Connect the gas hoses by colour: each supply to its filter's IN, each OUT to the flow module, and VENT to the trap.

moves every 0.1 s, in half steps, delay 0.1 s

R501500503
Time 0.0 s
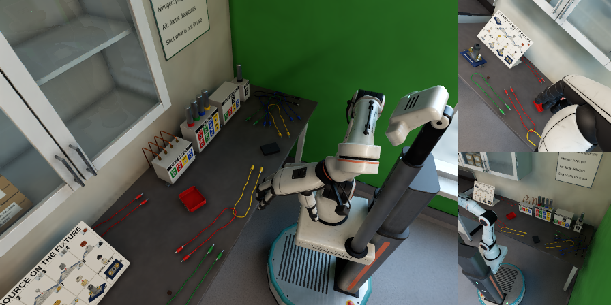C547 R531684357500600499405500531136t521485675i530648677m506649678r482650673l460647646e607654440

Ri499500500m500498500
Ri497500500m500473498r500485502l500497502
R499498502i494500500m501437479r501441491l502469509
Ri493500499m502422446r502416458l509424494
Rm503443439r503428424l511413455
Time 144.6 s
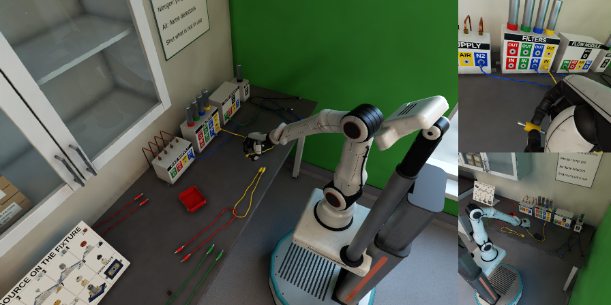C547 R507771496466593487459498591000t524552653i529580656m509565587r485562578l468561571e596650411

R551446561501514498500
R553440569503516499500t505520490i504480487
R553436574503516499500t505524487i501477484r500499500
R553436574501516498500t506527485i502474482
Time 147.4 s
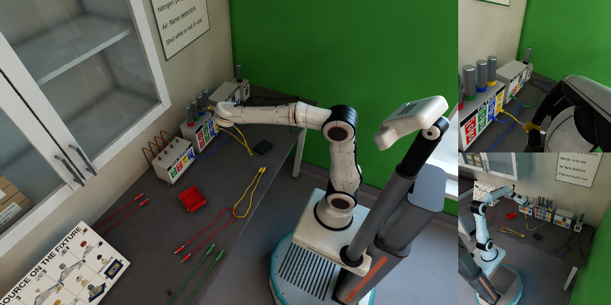C547 R472723497473593525544489589000t524552653i526580656m509564588r485561579l468560572e573654416

R441580450498510499500
R448592466
R456598477498502499500t507530482
R460600486
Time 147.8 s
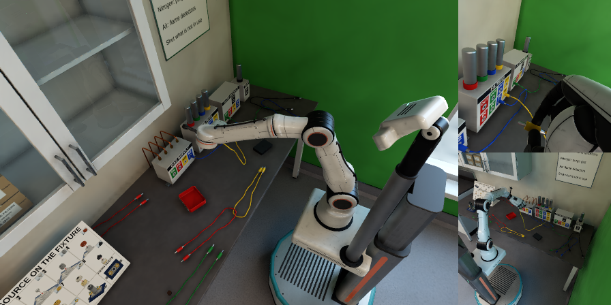C547 R460739487476593527550488586000t524552653i526580656m509564588r485561579l468560572e561658417

R462602490
R462604494
R460602498
R455598502
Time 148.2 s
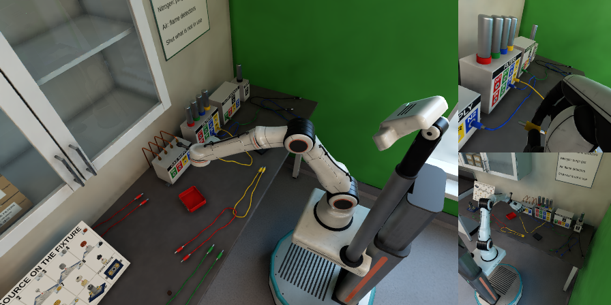C547 R449764484477593527550488586000t525552653i526580656m509564588r485561579l468560572e543670419

R447596509
R440584521
R428570537
R430546543
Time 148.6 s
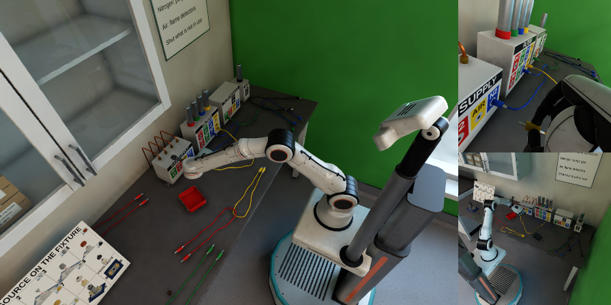C547 R436785487477594527550488586000t525552653i526580656m509564588r485561579l468560572e527686422

R442526538
R464508528
R486500513
hold
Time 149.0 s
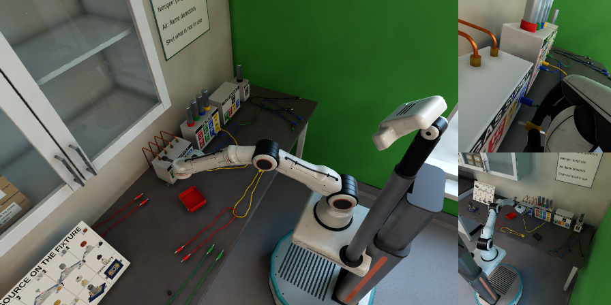C547 R425790494477594526550488586000t525552653i526580656m509564588r485561579l468560572e521697425

R503496502501500503500t507527485i506473481m500501500
Rt506523488i505477484m500501497r500502498l500501498
Rt505519491i504480488r500501497
R502496501t504515493i503484490m500501497r500502497l500501498
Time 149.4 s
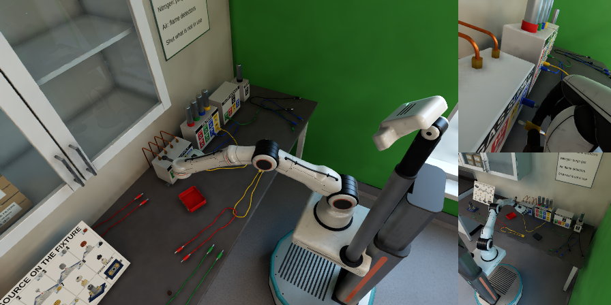C547 R425790494476593527550489586000t526552653i526580656m509565587r485562578l468560571e521697425

R502496501t503513495i503486492m500500501r500501500l501500500
R501494503
R502496504m500499503r500500502l501499502
hold
